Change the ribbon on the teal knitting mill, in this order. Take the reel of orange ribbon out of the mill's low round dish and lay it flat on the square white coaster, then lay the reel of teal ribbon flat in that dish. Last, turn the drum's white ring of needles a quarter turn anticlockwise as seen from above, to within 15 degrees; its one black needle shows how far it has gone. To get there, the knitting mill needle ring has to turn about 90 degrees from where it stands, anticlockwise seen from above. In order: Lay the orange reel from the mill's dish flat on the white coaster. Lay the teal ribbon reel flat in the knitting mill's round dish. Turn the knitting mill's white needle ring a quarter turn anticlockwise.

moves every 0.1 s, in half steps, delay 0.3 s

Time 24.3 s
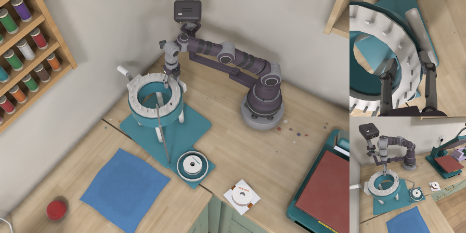C558 R480734434490599508580503559039e529700434

R500484500
R502468500
R516450494504496500500
R531436489506494497540e521470486
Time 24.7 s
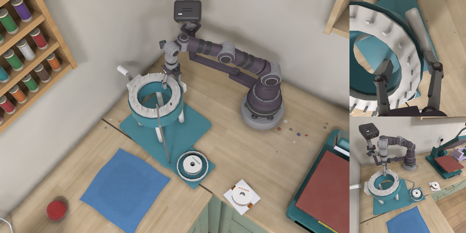C558 R480734434490599508580503559050e529700434

R545432490506496495540e539450484
R554434495504498496540
R552448501500502496540
R541460506498504498538
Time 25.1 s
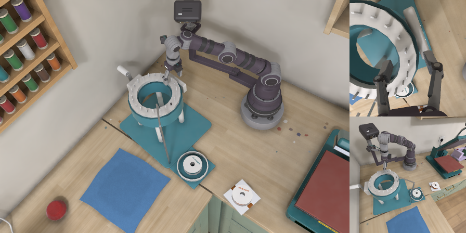C558 R484725433491599510579501561050e531696432

R527478505
R515488505
R506496501500502498500
hold
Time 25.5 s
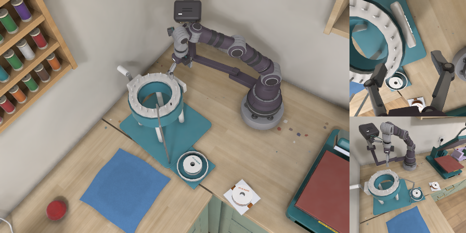C558 R491718433492599510580501560074e537691432

R500500500
hold
hold
hold
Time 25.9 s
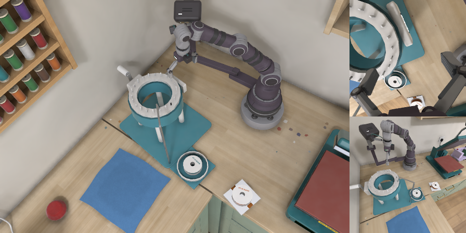C558 R492717434493599510580500559092e538690433

hold
hold
hold
hold
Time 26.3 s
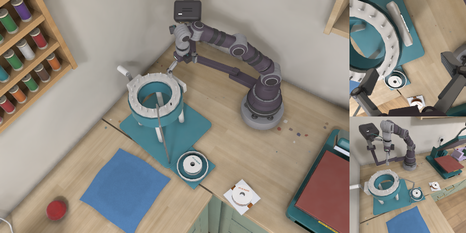C558 R492717434493599510580500559092e538690433

hold
hold
hold
hold
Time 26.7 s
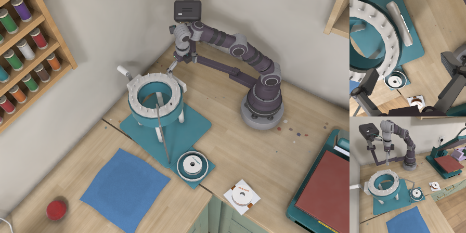C558 R492717434493599510580500559092e538690433

done
